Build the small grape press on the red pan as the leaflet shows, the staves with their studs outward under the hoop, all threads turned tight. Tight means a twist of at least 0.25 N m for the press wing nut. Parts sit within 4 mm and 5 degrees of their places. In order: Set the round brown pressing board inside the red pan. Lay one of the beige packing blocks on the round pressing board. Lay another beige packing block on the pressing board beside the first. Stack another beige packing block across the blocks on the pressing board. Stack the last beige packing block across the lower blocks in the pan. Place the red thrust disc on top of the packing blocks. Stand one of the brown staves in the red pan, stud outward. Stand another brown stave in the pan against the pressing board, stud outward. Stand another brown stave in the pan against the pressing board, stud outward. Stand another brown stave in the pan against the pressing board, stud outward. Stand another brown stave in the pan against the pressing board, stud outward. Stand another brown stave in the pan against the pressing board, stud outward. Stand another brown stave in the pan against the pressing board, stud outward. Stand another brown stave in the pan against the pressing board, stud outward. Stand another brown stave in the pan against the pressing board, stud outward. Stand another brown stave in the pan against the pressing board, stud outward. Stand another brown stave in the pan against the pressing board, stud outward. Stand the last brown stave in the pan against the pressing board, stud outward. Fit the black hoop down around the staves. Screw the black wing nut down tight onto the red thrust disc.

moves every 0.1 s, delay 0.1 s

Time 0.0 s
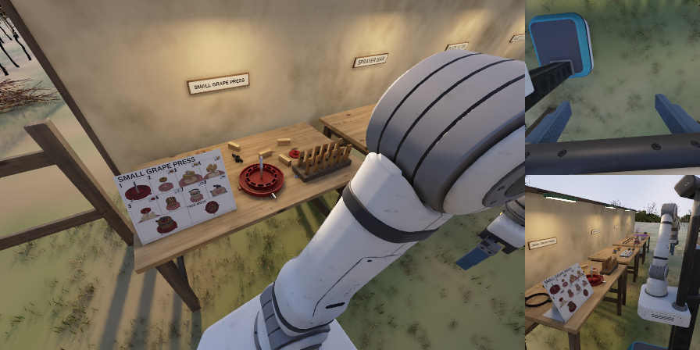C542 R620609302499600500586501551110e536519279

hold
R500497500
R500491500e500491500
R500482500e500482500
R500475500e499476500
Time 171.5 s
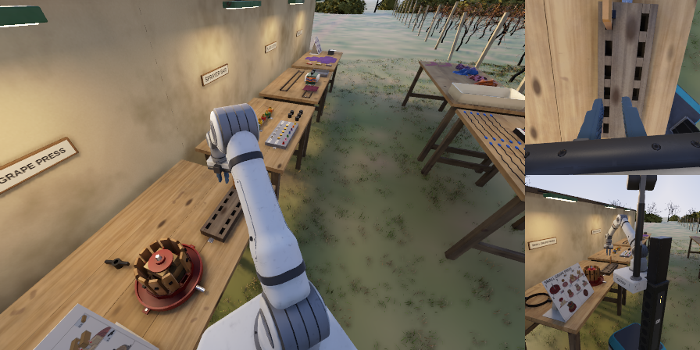C542 R454665421500600500597500474024e484556348

R516506552500507500500
R512513541501506500500
R507517525
R503518512
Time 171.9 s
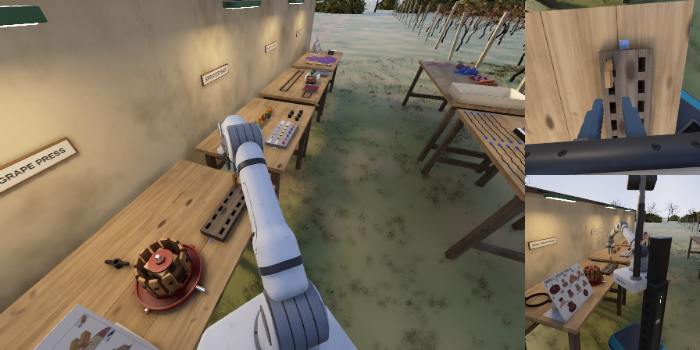C542 R461667442500600499593500464024e487573360

R501512504
R500505501
hold
hold
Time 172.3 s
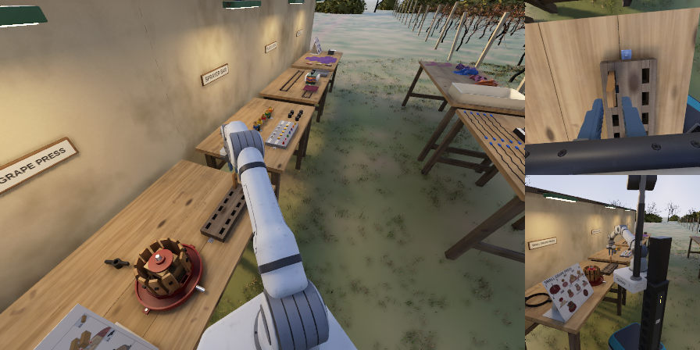C542 R462672446500600500593500463024e487579363

hold
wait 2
R500499499
hold
hold
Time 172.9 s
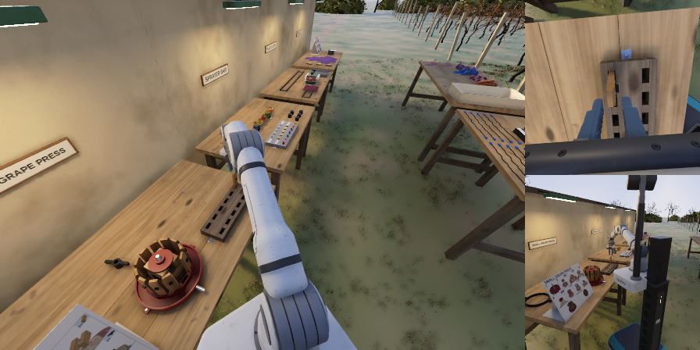C542 R461672446500600500593500464024e487579363

hold
R500509501500501499500
R500518502499502499500
R499523501
R500520501
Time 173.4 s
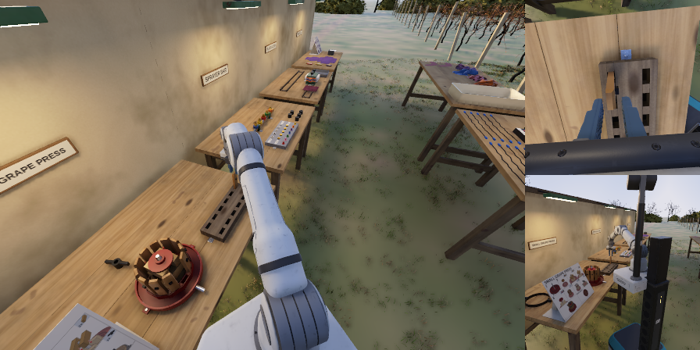C542 R461676446501600500593499462024e487581364

R500511500
R500504500
hold
R500500499500500500476
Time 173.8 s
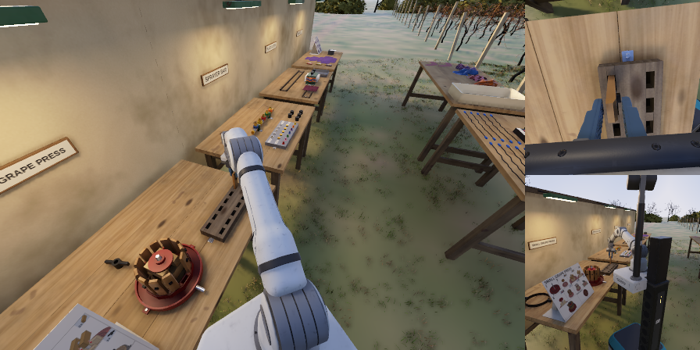C542 R461681446501600499592499462024e486585365

hold
hold
hold
hold
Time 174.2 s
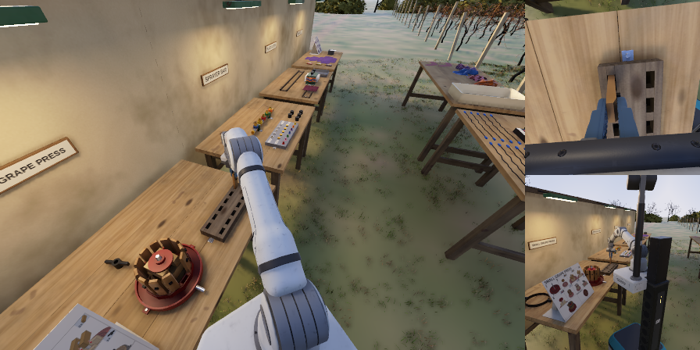C542 R461681446501600499592499462012e486585365

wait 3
R500490500
R500479499
R499464496
R498456490
